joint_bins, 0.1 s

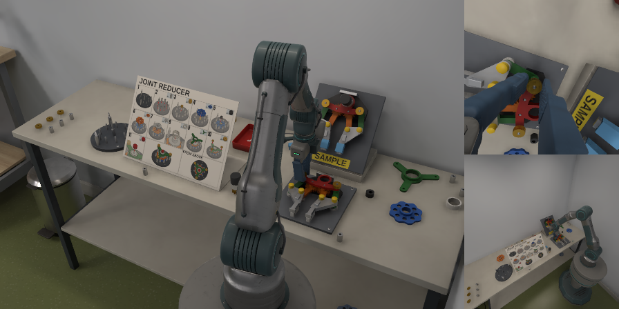R joints -21 25 116 -1 34 99, 499 175 909, 9 2 -100, 97 23 9, 25. Torso joints 143. Base. Camera -572 -524 1911, 59 56 -59, 66 -75 -5

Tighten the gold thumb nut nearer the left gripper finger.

127 129 127 121 131 177 1 128 128 128 128
